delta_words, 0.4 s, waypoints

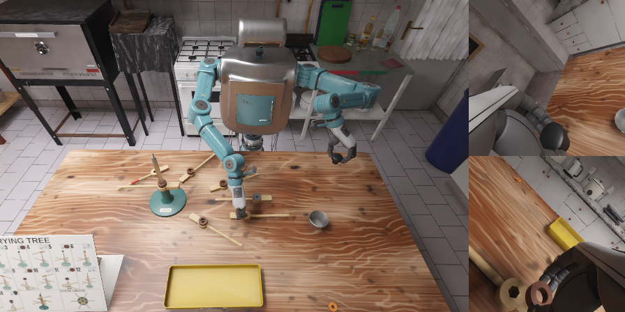R 28 919 545, 1 100 0, 9 0 -100, 30, tips 16 23 124, 21 69 125, 4 68 125. L 403 687 647, 0 100 0, -81 0 59, 33, tips 16 -22 124, 21 -71 125, 4 -68 125. Base. Camera 979, 0 73 69, 100 0 0

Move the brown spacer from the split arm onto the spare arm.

R right 27 down 20 away 5 close 15t501511498i499493498m501497499 L right 0 close 15t501480495i499514497m500504499 B500500500
